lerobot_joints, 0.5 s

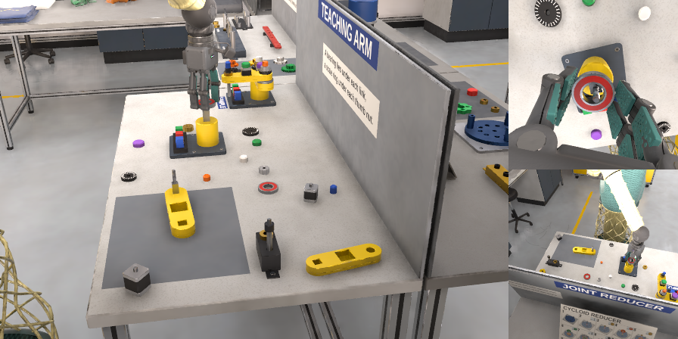R joints 129 -11 38 87 -30 -49 82, 723 196 134, 0 0 -100, -47 -88 0, 52. Torso joints 660. Base. Camera 699 -1199 652, 9 88 -47, 99 -12 -2
{"j1.pos": 129.1, "j2.pos": -10.6, "j3.pos": 37.9, "j4.pos": 87.3, "j5.pos": -30.5, "j6.pos": -49.1, "j7.pos": 81.9, "grip.pos": 47, "t1.pos": 660.0, "forward.pos": 0.0, "left.pos": 0.0, "turn_left.pos": 0.0}

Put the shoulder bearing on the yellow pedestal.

{"j1.pos": 128.7, "j2.pos": -10.3, "j3.pos": 38.0, "j4.pos": 87.9, "j5.pos": -31.4, "j6.pos": -48.6, "j7.pos": 82.5, "grip.pos": 39, "t1.pos": 660.1, "forward.pos": 0.2, "left.pos": 0.0, "turn_left.pos": 0.0}
